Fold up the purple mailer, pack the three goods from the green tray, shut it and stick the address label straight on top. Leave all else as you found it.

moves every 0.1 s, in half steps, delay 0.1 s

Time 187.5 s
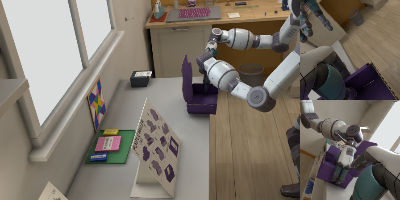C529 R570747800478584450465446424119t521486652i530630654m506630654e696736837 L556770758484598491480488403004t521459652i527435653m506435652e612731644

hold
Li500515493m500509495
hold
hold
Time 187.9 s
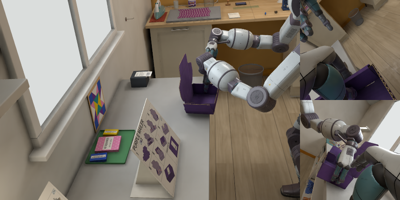C529 R570747800478584450465446424119t521486652i530630654m506630654e696736837 L556770758484598491480488403004t521459652i529436653m506434652e612731644

hold
hold
hold
Lt502470489i498514494m502509495
hold
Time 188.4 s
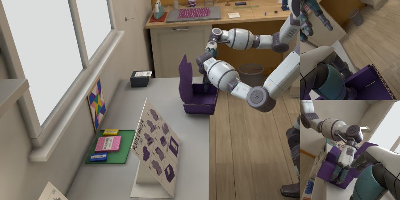C529 R570747800478584450465446424119t521486652i530630654m506630654e696736837 L556770758484598491480488403004t522460653i531437653m505435652e612731644

hold
hold
Rt500508502i500498501m500497501 Lt501481494i499510496m500507497
Rt500512502i500494501m500493500 Lt500495499i500502499m500502499
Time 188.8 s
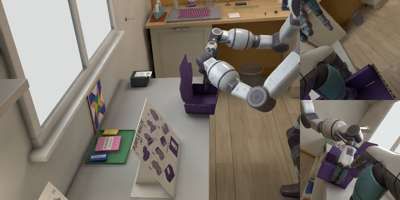C529 R570747800478584450465446424119t521486652i530630654m506630654e696736837 L556770758484598491480488403004t522459653i530436653m507434652e612731644

Rt500514501i500491501m500490500 Lt500501500i500499500m500499500
Rt500513500i500490500m500489500
Rt500510500i500491500m500489500 Lt500500499i500499500m500499500
Rt500510500i500490500m500489500 Li500499500m500499500
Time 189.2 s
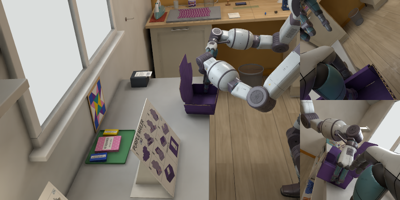C529 R570747800478584450465446424098t521501653i530620655m506620654e696736837 L556770758484598491480488403008t522462653i530434654m507433653e612731644

Rt500511500i500490500m500489500 Lt500502499i500496500m500496500
Rt500511500i500489500m500489500 Lt500506500i500488500m500490500
Rt500511500i500489500m500489500 Lt500509500i500482500m499486501
Rt500510500i500489500m500489500 Lt500510501i500483501m499485502
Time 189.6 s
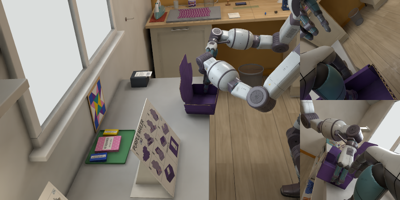C529 R570747800478584450465446424069t521515653i530605655m506604654e696736837 L556770758484598491480488403019t521466653i530427654m507426653e612731644

Rt500508500i500489500m500489500 Lt500510501i500486501m499486502
Rt500501500i500495500m500495500 Li500492501m500490501
Rt500501500i500495500m500496500 Lt500503500
Rt500499500i500498500m500499500 Lt500499500
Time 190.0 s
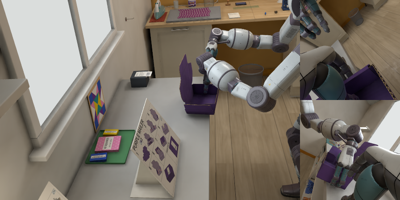C529 R570747800478584450465446424051t521523653i530595655m506593654e696736837 L556770758484598491480488403046t521476654i530410655m506410655e612731644

Rt501507499i500494499m500497499 Lt500499500
Rt500501500i500498500m500499500
Rt500503500i500497500m500498500
Rt500498500i500501500m500500501
Rt500499500
hold
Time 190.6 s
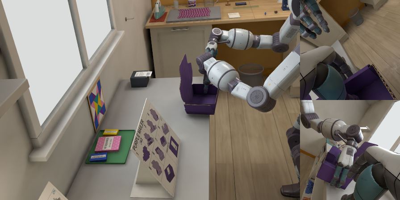C529 R570747800478584450465446424045t522525653i530590654m506591655e696736837 L556770758484598491480488403046t521476654i530409655m506409655e612731644

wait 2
L502490500502500500500
L502460496508500496500
L502430490514500491500
L499416480516500491500
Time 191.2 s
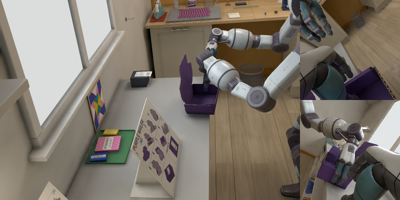C529 R570747800478584450465446424046t522525653i530591654m506591655e696736837 L556764757486599495480492402046t521476654i530409655m506409655e612731643

L496420462518496489500
L489430426517488485500
L485440397515482483500
L482446381515480483500
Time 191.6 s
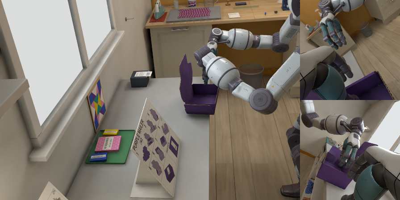C529 R570747800478584450465445424046t522525653i530591654m506591655e696736837 L555748747494600507485506401046t521476654i530409655m506409655e612729634

R497498484504500500500 L480452379515480485500
R483498441518498493500 L474470377516484491500
R469498401531494487500 L468486373516488497500
R462496382539494486500 L466494371518490499500
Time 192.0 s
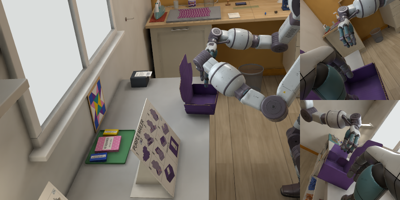C529 R569747795480587454464450421046t522525653i530591654m506591655e694735837 L552740725500599517498517401046t521476654i530409655m506409655e619728614

R464496380539494486500 L464496372518490499500
R466496379537494486500 L466496373518490499500e553500435
R467502389535494486500 L468496375518490499500
R474520409532492489500 L466506377516492499500
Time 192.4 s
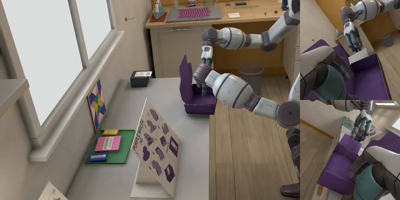C529 R561748768493598483465482408046t521525653i530591654m506591655e675731836 L544738695498595532506532405046t521476654i530409655m506409655e630728598

R481536437524490493500 L462514378514494501500
R488550465516490495500 L460528382510496502500
R495554486508492498500 L465540396508498500500
R500550498502494500500 L470556423506500500500
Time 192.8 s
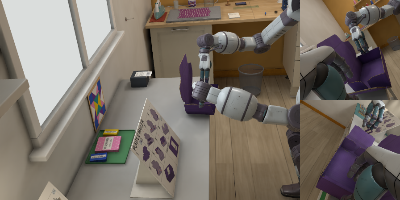C529 R558757757500600500471500404046t521525653i530591654m506591655e660730829 L536741669496591541510541409046t521476654i530409655m506409655e639727589

R500548500 L480570455
R500546500 L487578489500500500500
R500540500 L494568506
R500522500 L498540508
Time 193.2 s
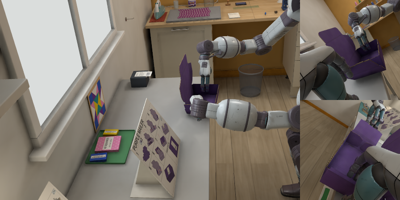C529 R558767757500600500473500404046t521525653i530591654m506591655e661732827 L532756661496590544510544411046t521476654i530409655m506409655e640729590

hold
hold
hold
L500502502
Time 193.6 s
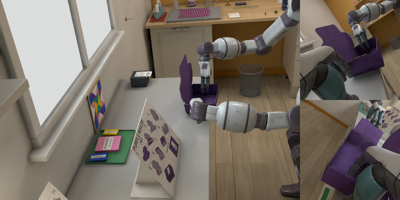C529 R558768757499600500473499404046t522525653i530591654m506591655e662733827 L532759662496590543510544411046t521476654i530409655m506409655e640730591

hold
R498498502
L498500502
R500498502
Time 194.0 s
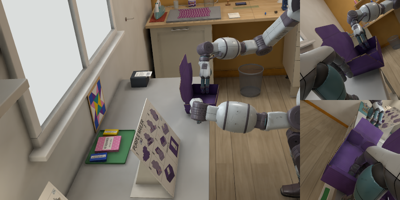C529 R558768757499600500473499404046t521525653i530591654m506591655e662733827 L532759662496590543510544411046t521476654i530409655m506409655e640730592

hold
hold
R498502500498500500500m500498499
R498502502496500500500t500504500i500497500m500495499
R496502502496500502500t500505500i500496500m500494500
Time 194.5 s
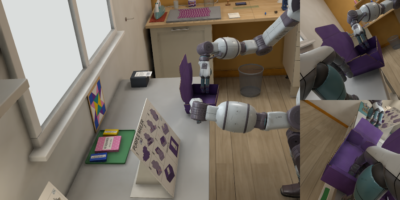C529 R558768757499600499473499404046t521525653i530591654m506591655e662733827 L532759662496590543510544411046t521476654i530409655m506409655e640730592

R496502502494500502500
R498502502494500502500t500504500i500496500m500496500
R498502502494500502500t500503500i500496500m500495500
R496500502t500503500m500495500
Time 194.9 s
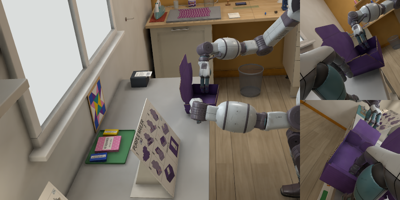C529 R557769757498600495473495404036t522530653i529587654m506585655e663734827 L532759662496590543510544411046t521476654i530409655m506409655e640730592

R496502502496500500500t500504500i500496500m500495500
R496502502494500500500i500496500m500495500
R496502502494500502500t500504500i500496500m500495500
R496502502494500502500t499504500i500496500m500495500
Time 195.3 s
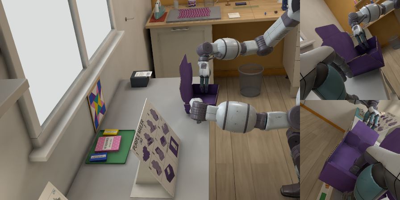C529 R556769758497600492473491404026t522534653i529582654m506579655e664734826 L532759662496590543510544411046t521476654i530409655m506409655e640730592

R496502502t499504500i500496500m500495500
R498502502498500500500t500504500i500496500m500495500
Rt500504500i500496500m500495500
Rt500504500i500496500m500494500
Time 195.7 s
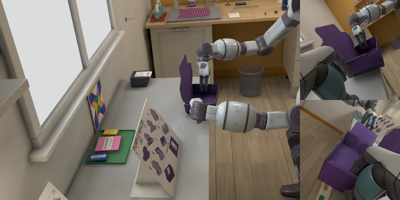C529 R556769758496599489473488405016t521538653i529577654m506573655e664735826 L532759662496590543510544411046t521476654i530409655m506409655e640730592

Rt500504500i500496500m500500499
Rt500505500i500496500
Rt500499500i500496500
Ri500496500
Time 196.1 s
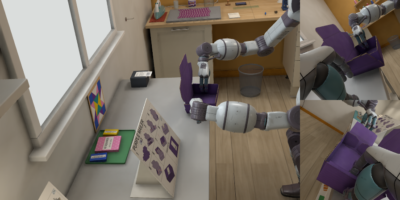C529 R556769758496599489473488405009t521542653i529572654m506571654e664735826 L532759662496590543510544411046t521476654i530409655m506409655e640730592

Rt500501500i500499500
R500504498506500498500t501513497i500494498m500497499
R498508496516500495500t502523493i500489495m500494498
R498510494520500495500t502523492i500487494m500493497
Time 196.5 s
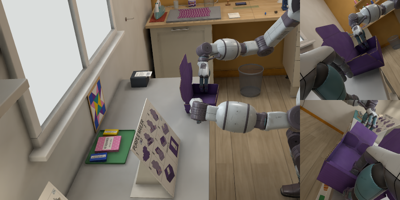C529 R556769758497599490473490404007t521543653i529570654m506571654e664734826 L532759662496590543510544411046t521476654i530409655m506409655e640730592

R498512494520500495500t502520493i500488495
R500514494520500495500t502518494m500495498
R500518494520500493500i499490497
R498522494520500493500t502517494m500496499
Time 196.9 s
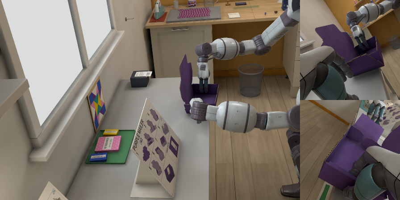C529 R555770758500600505472504404004t521545653i530568653m506570653e659732826 L532759662496590543510544411046t521476654i530409655m506409655e640730592

R498526496518500493500i500492497
R500526498512500495500i500492497
R500520500
Rm501498499
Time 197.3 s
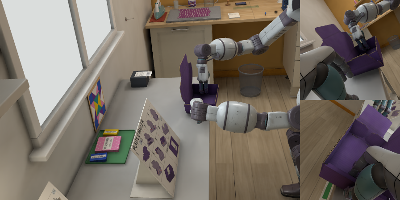C529 R555771757504599516473516405004t521543653i530567653m505569653e654730824 L532759662496590543510544411046t521476654i530409655m506409655e640730592

hold
L498498500
Rt502518495i500493498
L498502502
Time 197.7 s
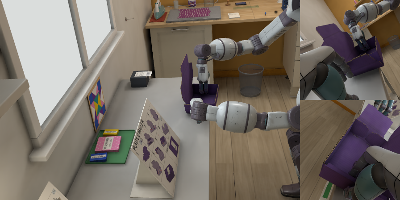C529 R555771757504599517473517405004t521543653i530567653m506569653e654730824 L532759662496590543510544411046t521476654i530409655m506409655e640730592

L507510514504500500500
L515520527508498502500
L516518539510498502500
L512510543512500501500
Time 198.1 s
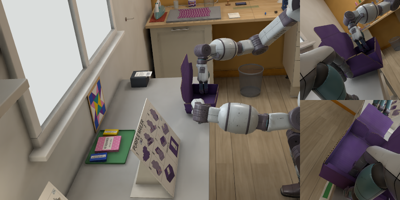C529 R555771757504599517473517405004t521543653i530568654m506569653e654730824 L534762666495588547510547412046t521476654i530409655m506409655e642732593

L508502546510504502500
L508500546508504500500
L508492548506506500500
L510490546504506500500
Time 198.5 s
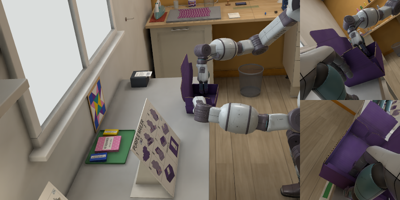C529 R555771757504599517473517405004t521544653i530568654m506569653e654730824 L537762676495585553508553416046t521476654i530409655m506409655e644737598

L508484544502508500500
L506480544498510500500
L506478544496510500500
L506480544492510500500
